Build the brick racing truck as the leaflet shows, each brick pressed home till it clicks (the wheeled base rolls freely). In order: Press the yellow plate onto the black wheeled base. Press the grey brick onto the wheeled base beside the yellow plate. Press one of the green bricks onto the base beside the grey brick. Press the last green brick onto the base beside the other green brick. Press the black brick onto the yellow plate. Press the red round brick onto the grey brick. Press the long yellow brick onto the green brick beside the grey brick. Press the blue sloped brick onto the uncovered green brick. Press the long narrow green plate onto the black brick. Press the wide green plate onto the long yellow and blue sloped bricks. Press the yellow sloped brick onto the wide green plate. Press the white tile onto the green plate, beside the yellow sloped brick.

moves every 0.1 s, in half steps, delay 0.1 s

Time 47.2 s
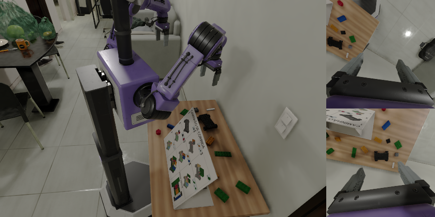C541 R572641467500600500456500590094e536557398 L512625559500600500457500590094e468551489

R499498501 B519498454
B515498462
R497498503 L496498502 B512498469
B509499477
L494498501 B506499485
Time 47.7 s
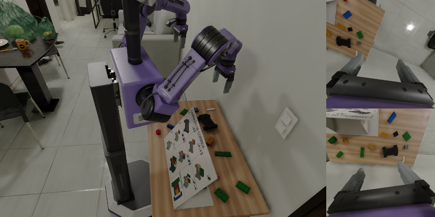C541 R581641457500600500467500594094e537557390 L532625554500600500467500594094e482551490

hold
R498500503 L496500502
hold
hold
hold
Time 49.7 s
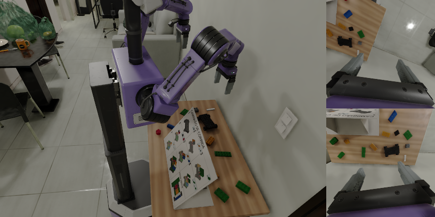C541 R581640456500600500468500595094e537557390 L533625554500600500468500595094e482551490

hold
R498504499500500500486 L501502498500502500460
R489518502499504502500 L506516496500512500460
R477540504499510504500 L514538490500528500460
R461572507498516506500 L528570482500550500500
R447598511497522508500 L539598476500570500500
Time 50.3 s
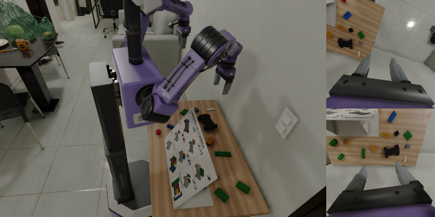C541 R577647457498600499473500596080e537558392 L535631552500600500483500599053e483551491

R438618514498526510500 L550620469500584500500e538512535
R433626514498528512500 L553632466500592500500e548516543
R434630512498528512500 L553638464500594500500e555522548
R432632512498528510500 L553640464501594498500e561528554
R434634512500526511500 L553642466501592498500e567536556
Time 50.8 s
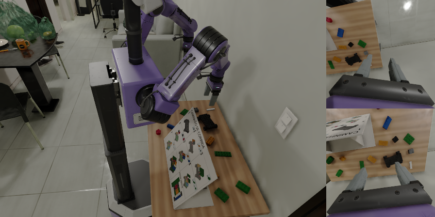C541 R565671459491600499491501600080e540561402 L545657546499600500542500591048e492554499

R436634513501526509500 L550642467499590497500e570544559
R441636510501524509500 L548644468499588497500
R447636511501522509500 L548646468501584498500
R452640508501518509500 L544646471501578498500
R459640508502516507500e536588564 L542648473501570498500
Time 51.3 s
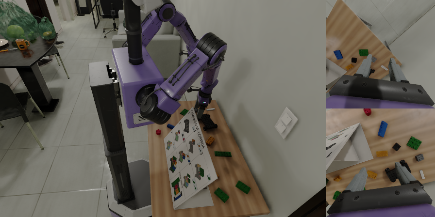C541 R554698461485599501506500600080e546572415 L554684540500600500584500555048e506564510

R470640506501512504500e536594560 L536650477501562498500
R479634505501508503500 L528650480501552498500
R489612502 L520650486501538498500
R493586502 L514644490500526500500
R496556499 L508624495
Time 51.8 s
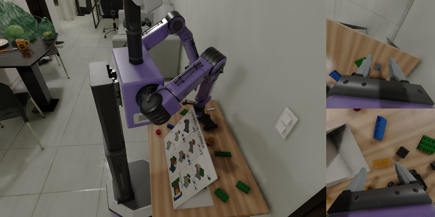C541 R551720462483598502510500599080e552589425 L559712537499600500596501528048e520583518

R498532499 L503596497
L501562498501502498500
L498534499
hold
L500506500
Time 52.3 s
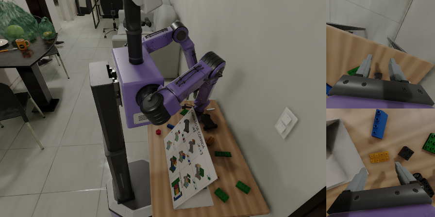C541 R551723462483599502510500599080e552593426 L559723537500600500596500526048e524593521

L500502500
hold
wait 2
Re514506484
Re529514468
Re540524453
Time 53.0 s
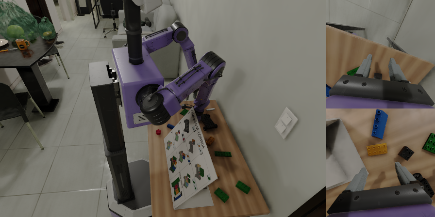C541 R551723462483599502510500599080e554593425 L559723537500600500596500526048e524593521

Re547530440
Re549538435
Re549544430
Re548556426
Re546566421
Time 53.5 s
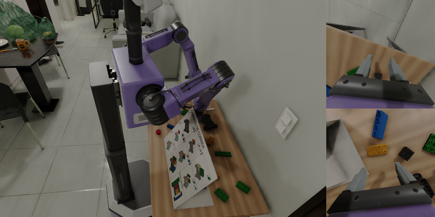C541 R551723462483598502510500600080e563600413 L559723537500600500596500526048e524593521

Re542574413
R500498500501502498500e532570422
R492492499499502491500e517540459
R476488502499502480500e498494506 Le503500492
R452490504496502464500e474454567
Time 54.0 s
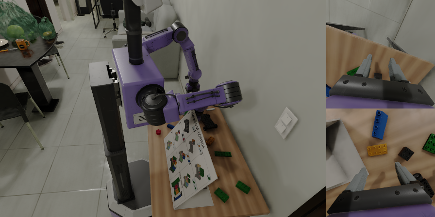C541 R550722462486599501511500599080e568610401 L560723537500600500596500526048e524593521

R434496506494504453500e447434617
R431504503494504451500e440448625
R440510502496504458500e444472607
R460514498498504471500e461496571
R479514499
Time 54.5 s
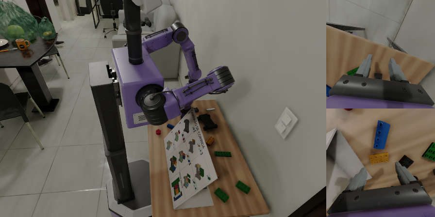C541 R539722463512599498512500599080e559602421 L559723537500600500596500526048e525593520

R492510499
hold
hold
hold
hold
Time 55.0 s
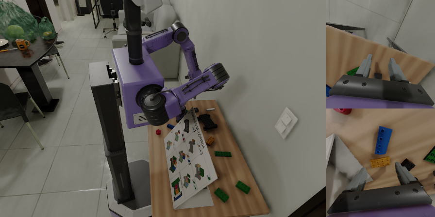C541 R537724463517599498514500599080e558603423 L559723537500600500596500526048e525593520

hold
Re489488513
Re469470533
Re450456550
Re439452557
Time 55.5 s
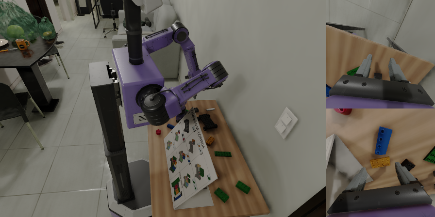C541 R537724463516599498513500599080e555600426 L559723537500600500596500526048e525593520

Re447462547
hold
hold
hold
hold
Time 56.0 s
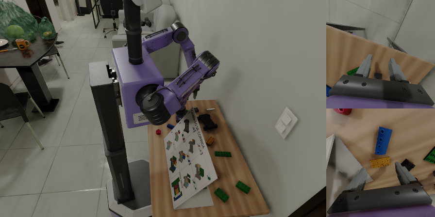C541 R537724463516599498514500599080e548595432 L559723537500600500596500526048e525593520

hold
R500520500501498498500e511524500
R500538500e520548499
R501550498e531564490
R503548499e533564484
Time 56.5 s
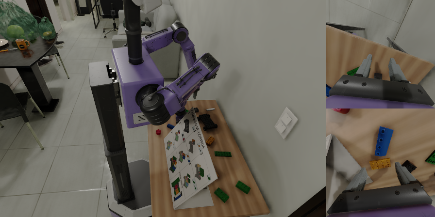C541 R537728463517599498513500599080e551600432 L559723537500600500596500526048e525593520

R503534499e527548484
R501518498500500500470
hold
hold
hold
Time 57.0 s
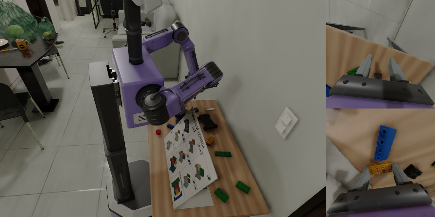C541 R538732463517599498513500599062e554606430 L559723537500600500596500526048e525593520

R500498500
R502478501500498500500e511488483
R505454504500492500500e518480468
R520432516500472500500e523464453
R537422528498448499500e524458447
R555430541498424499500e524464445
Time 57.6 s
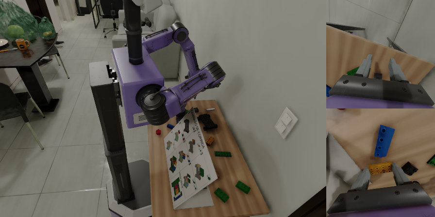C541 R539726464517599499506500600062e557601424 L559723537500600500596500526048e525593520

R565444549500406500500e520472452
R572460554500398500500e520486456
R575470557500392500500e525506454
R575476557500392500500e530524451
R575482557500390500500e533542450
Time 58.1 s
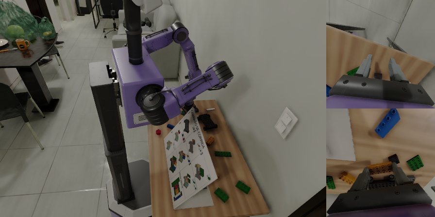C541 R552716473515599509447500585062e561599415 L559723537500600500596500526048e525593520

R575488557501390498500e532554454
R576492555501390498500e528562457
R576494555501390498500e522570468
R575498553500390500500e516580478
R573504552500390500500e508584495
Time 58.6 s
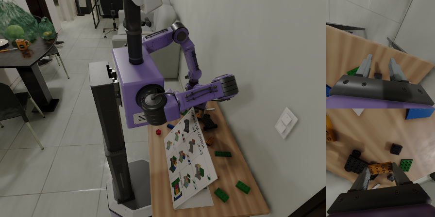C541 R567714485504599516402500522062e567611408 L559723537500600500596500526048e525593520

R570512549500396500500e499588508
R556524539502414501500
R539534527503438499500
R522534514501464498500
R511528506501482498500
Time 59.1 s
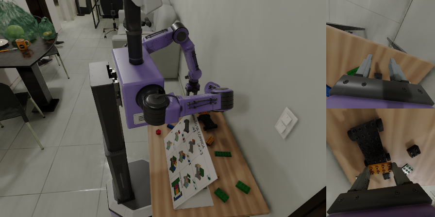C541 R577717492495599516404500472062e566626410 L559723537500600500596500526048e524593520

R503518503
R499512502
R500508500
hold
hold
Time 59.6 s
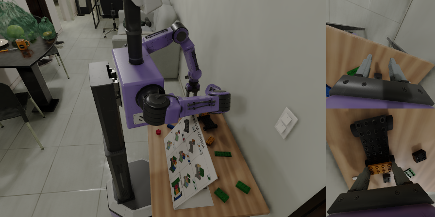C541 R578721493495599516406500467062e565628411 L559723537500600500596500526048e524594520

hold
hold
R501504498
R501508496
R501512496
R501512498
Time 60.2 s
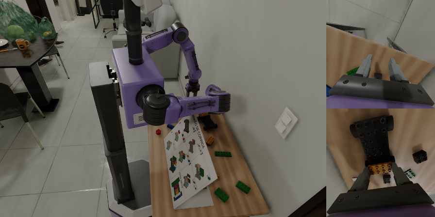C541 R578722492495599516406500467062e565628411 L559723537500600500596500526048e524594520

R501512498
R500512500
R500514500
R500516500
R501528498
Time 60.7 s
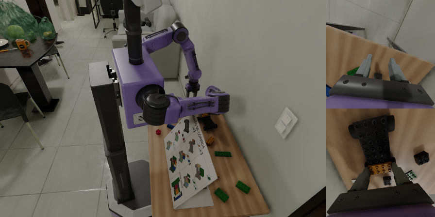C541 R578723493495599516406500467062e565629412 L559723537500600500596500526048e524593520

R501538498
R501542496
R501540496
R501522496
R501508496
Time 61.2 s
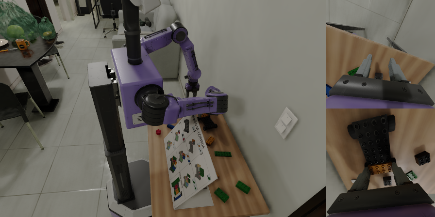C541 R578724493495598517406500467062e564630412 L559722537500600500596500526048e525594520

R501504496
R501504498
hold
hold
hold
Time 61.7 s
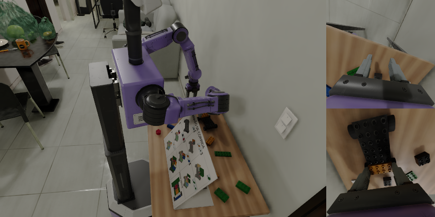C541 R578724492495599516406500467062e565629412 L559723537500600500596500526048e524594520

hold
hold
hold
R500512500
R500522500e495520502
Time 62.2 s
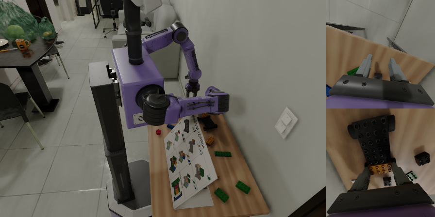C541 R578724492495599516406500467062e565629412 L559723537500600500596500526048e524593520

R501532498
R501540498
R501542496
R501544496
hold
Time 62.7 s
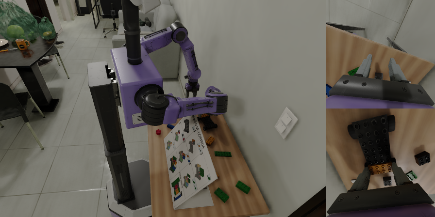C541 R578724493494599516406500467062e564631412 L559722537500600500596500526048e525594520

R501540496
R501524496
R501508496
R501504498
hold
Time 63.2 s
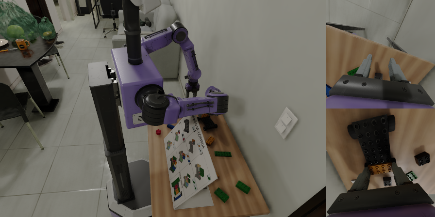C541 R578724492495599516406500467062e565630412 L559723537500600500596500526048e525594520

hold
hold
hold
hold
hold
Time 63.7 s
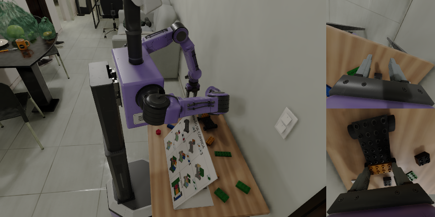C541 R578724492495599516406500467062e565630412 L559723537500600500596500526048e525593520

hold
hold
hold
hold
hold
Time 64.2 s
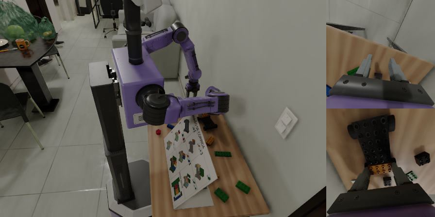C541 R578724492495599516406500467062e565630412 L559723537500600500596500526048e525593520

hold
hold
hold
R500500500500500500500
hold
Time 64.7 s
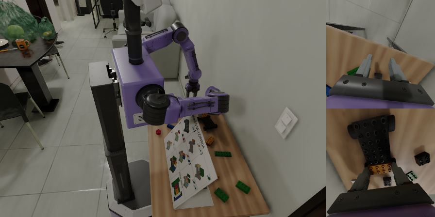C541 R578724492495599516406500467062e565630412 L559723537500600500596500526048e525593520

hold
hold
R500502500500500500511 L502492494500488500500
L505484485500472500500
R501502498 L508482471500446500500
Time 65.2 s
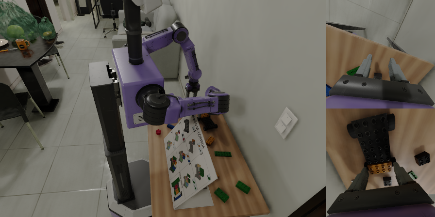C541 R578724492494599516406500467073e565630412 L560722536500600500594500533048e525593519

L512484460500424500500
L514490450500406500500
R501498498 L515494446500398500500
R502486490498502499500 L517498442500394500500e506502449
R506472477498506499500 L519500443500394500500e504502465
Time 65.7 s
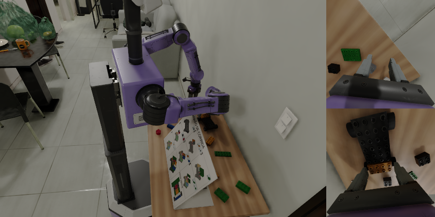C541 R578724492495599516406500467073e565629411 L562720526500600500557500582048e526592508

R514464443498514499500 L519502443500392500500e503504480
R524466409496522499500 L518504445500392500500e502502484
R531472379496528499500 L516506444498394499500e504508482
R535480364496532501506 L515510446498398499500e504510482
R535486355494534500500 L512518455500418500500e507516488
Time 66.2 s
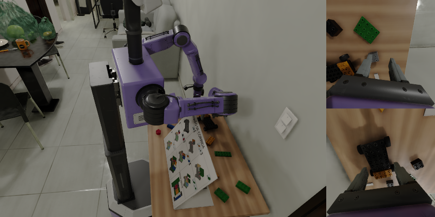C541 R583718476498599515402501480079e570620397 L566721517500600500498500600048e526593504

R535490351493536502500 L510522467500440500500e508522495
R535492351494536500500 L506522483500464500500e507520505
R535496351493536502500 L503516492e504512508
R535498351493536502500
R536498349493534502500e480480391
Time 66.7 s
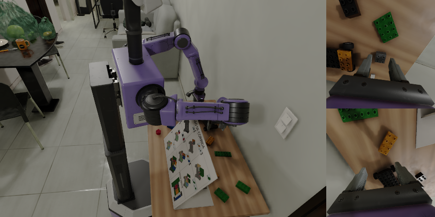C541 R589717448501599511400500503079e570613376 L567724513500600500472500596048e528596504

R537498350493534502500e475484398
R537500350493534502500e469488397
R537500352493536502500e465492402 L500500500
R535502351493536502500e460494405
R535502351493536502500e458500410
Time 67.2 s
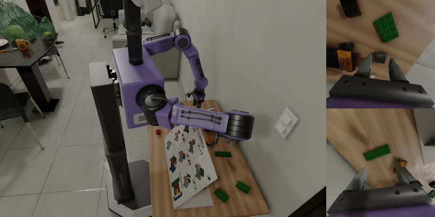C541 R597716416502600507404500528079e564611357 L567724513500600500471500596048e528596504

R535504351493536502500e457504419
R535504351495536502500e454506422
R535506351495536502500e452506427
R535508351495534502500e455510437
R532512352495534502500e460512447
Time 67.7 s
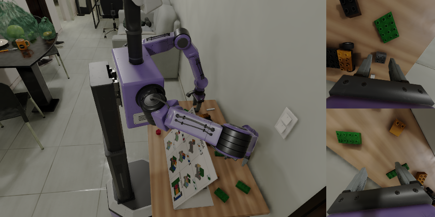C541 R604717388502600503413500550079e555612341 L567725513500600500471500596048e528596504

R533516357495534502500e465520455
R531522367495532502500
R524530398495524502500
R516534431496516501500
R509530465497508501500
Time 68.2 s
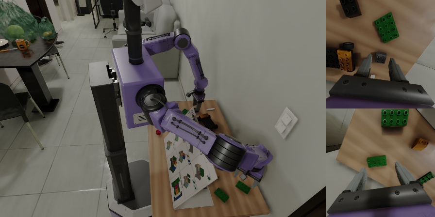C541 R609722367500600500423500564079e551615336 L567724513500600500471500596048e528596504

R504522484
hold
hold
hold
hold
L502516501
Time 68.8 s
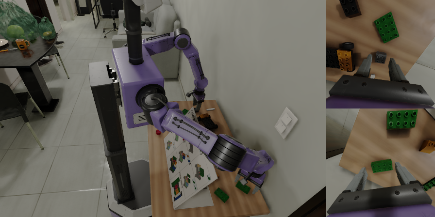C541 R609725366500600500424500565079e552616337 L567724513500600500472500596048e528596504

L504532501e507528515
L503542503
L502540501
hold
L500514500500500500470
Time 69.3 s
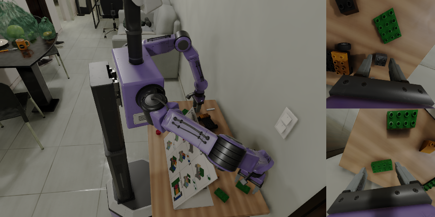C541 R609725366500600500424500565079e552616336 L567730513500600500472500596048e529601506

hold
hold
hold
L499498502
L500478500500502500500
L501454496500508500500
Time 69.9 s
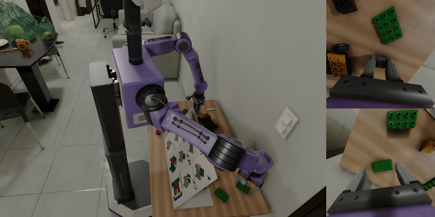C541 R609725366500600500424500565079e552616336 L567731513500600500472500596030e529601506

L509430480500530500500
L517422464500554500500
L524432447500580500500
L529448436500596500500
L532464431500604500500e494486504
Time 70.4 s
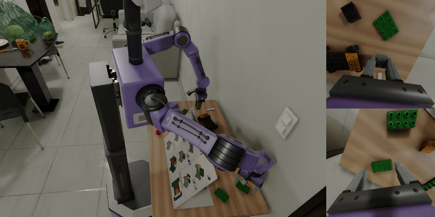C541 R609725366500600500424500565079e552616336 L570718507500600500506500600030e526592504

L535476428500608500500e499500508
L535484428500608500500
L535490428500610500500
L535496428500608500500
L534502429498606499500
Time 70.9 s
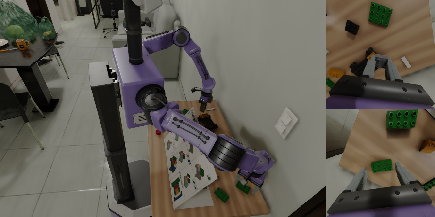C541 R609724366500600500424500565079e552616336 L577715493499600500571500571030e527594505

L528512440499588497500
L521522454499568497500
L512526472501540498500
L507526486
L502520494500508500500
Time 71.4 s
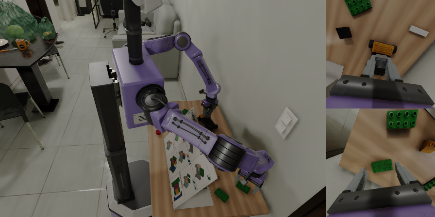C541 R609725366500600500424500565079e552616336 L581718484500600500594500535030e529600504

hold
hold
L499502502
hold
hold
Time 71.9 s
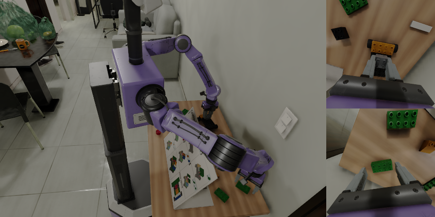C541 R609725366500600500424500565079e552616336 L581720484500600500594500533030e529602504

L500504500
L501506498
L501510498e503514510
L500512500e503516514
L499512502
L499512502
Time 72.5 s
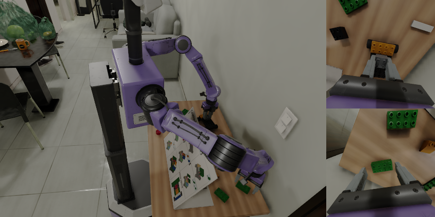C541 R609725366500600500424500565079e551616336 L581722484500600500594500533030e530604505

L501512503
L499514502
L499520502
L499526504
L499528504
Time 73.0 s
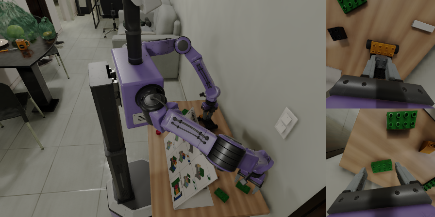C541 R609724366500600500424500565079e552616336 L581723484501600500594500533030e530605506

hold
L499514502
L499506502
L500504500
hold
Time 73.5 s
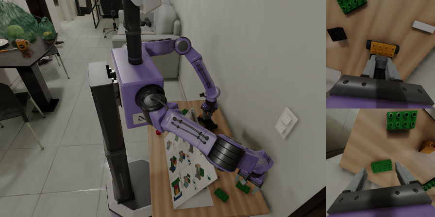C541 R609725366500600500424500565079e552616336 L581723484500600500594500533030e530605505

hold
hold
hold
hold
hold
